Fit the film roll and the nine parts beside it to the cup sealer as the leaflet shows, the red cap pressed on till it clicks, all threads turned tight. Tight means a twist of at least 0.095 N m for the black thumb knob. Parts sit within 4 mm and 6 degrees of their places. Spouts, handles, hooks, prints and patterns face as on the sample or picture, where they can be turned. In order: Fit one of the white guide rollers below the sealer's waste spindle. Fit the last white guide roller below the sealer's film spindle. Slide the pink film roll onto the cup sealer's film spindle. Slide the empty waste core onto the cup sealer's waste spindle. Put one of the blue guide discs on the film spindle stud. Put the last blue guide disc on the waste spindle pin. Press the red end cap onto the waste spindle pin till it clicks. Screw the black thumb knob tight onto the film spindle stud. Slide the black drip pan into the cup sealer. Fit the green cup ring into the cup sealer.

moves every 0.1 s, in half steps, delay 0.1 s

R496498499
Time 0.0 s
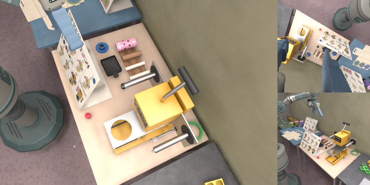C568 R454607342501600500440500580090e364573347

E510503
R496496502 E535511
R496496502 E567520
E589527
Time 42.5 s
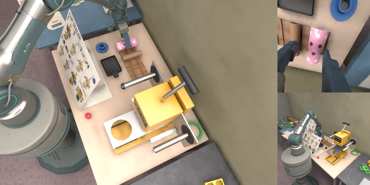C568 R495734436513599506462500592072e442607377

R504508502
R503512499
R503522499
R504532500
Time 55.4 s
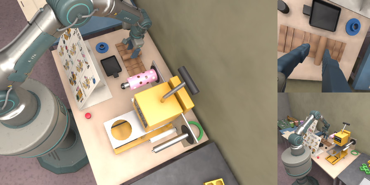C568 R504731411483598506462487592043e457607363

hold
R499496497
hold
hold
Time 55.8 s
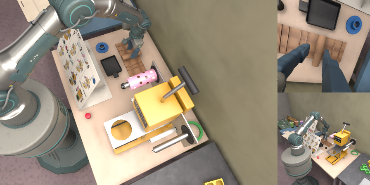C568 R504733413483598507462487592043e457609364

R498498499
R497500501500498500500
R494512504502496501500
R492528508502496501500
R490542507
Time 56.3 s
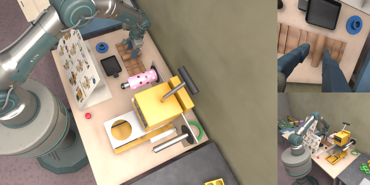C568 R504735413482598507461487591043e457610364

R489546506500498500500
R488544501
R491534500
R495522496
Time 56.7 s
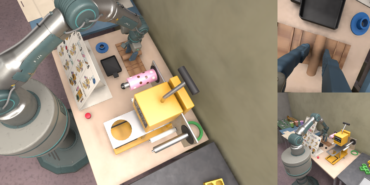C568 R502745415482598506460487591043e459616367

R500510496
hold
hold
R498496499500500500483
hold
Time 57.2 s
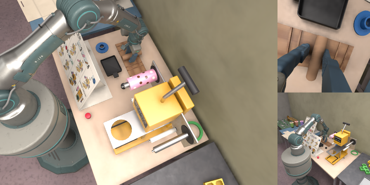C568 R502747414482598507460487591043e460618367

hold
hold
R498496499
R498484499
R499470497
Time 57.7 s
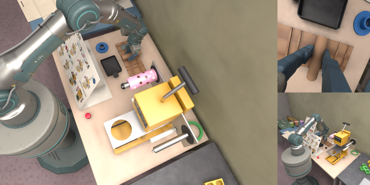C568 R502747414482598506460487591031e459618367

R499460497
R499460497
R498474499
hold
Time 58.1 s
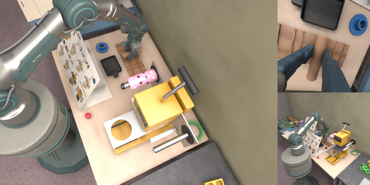C568 R502741414482598507460487591031e458614366

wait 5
R499496497
hold
hold
hold
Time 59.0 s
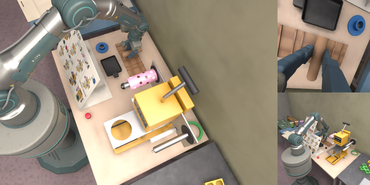C568 R502740414482598507460487591031e458613366

R497486488
R494472475500498500500
R490446456
R485428438501498503500
R482416425501498503500
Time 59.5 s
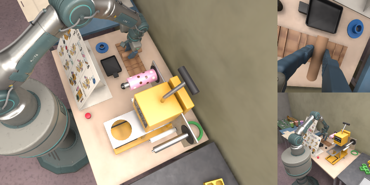C568 R501736411482598507459486590031e456607363

R482416422
R480414422499498502500
R480414421499496502500
R479414421
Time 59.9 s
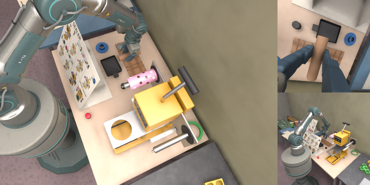C568 R497719395481598507458485590031e451591351

R479414422499498502500
R477414421500498500500
R478416419502498501500
R477418418
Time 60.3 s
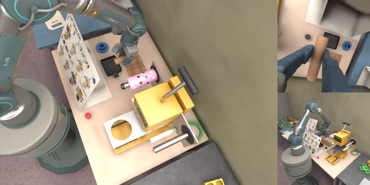C568 R493702379481598508457485589031e442578339

R477418418500498500500
R474418419500496500500
R474420416
R474426413
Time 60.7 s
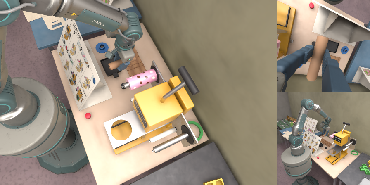C568 R490688365482598509456484588031e430567327

R471432410500498500500
R472442405
R473452399
R477470392499500502500
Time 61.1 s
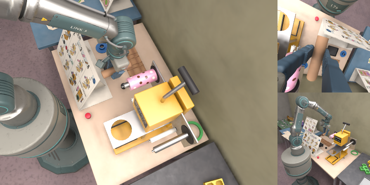C568 R483673345482598510454483587031e417561317

R482484387498502504500
R490498385
R499506384
R510514385496500503500
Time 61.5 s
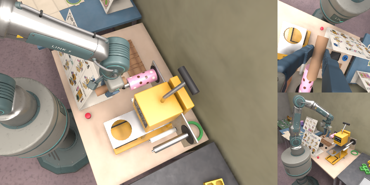C568 R480669326481598510456482588031e411559311

R518518387496502503500
R527522390
R535524392
R538526393498502499500
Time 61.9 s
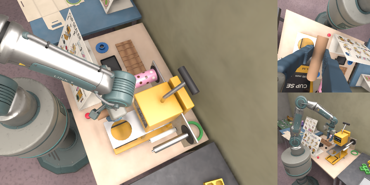C568 R483673301479597510457482588031e417560305

R543526396
R546528398
R549528399498500499500
R548528401
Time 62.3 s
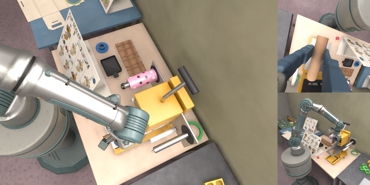C568 R492678280479597510458482589031e428566296

R547524407498502499500
R538520430
R525512454
R511506479
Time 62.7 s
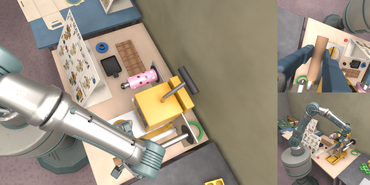C568 R501683262479597511459481589031e439573287

hold
hold
hold
hold
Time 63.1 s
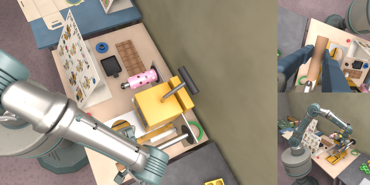C568 R503684260479597510458482589031e440575286

hold
hold
R496496503
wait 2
R497498501
hold
R504498500
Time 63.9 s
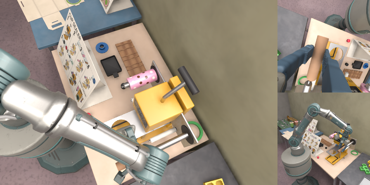C568 R503684260479597510458482589031e440574286

R513500502501500498500
R521500504
R522498509
R521496511
